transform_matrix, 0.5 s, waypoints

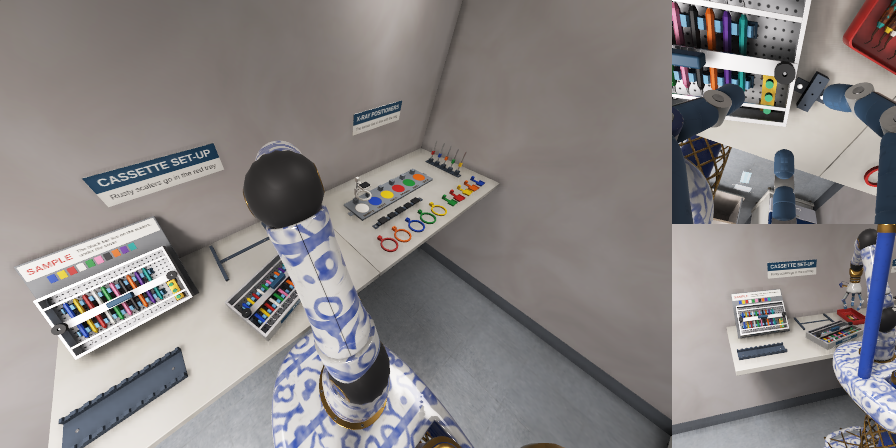R 479 -130 167, 1 -1 -100, -8 -100 1, 66, tips 0 -41 147, 35 21 147, -36 21 147. Base. Camera 3 99 733, 55 -45 -71, -64 -77 0
matrix: 0.997 -0.081 0.007 0.479 -0.081 -0.997 -0.006 -0.130 0.008 0.006 -1.000 0.167; gripper: 0.066; thumb: 0.000 -0.041 0.147; index: 0.035 0.021 0.147; middle: -0.036 0.021 0.147
base: 0.000 0.000 0.000

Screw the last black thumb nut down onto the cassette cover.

done
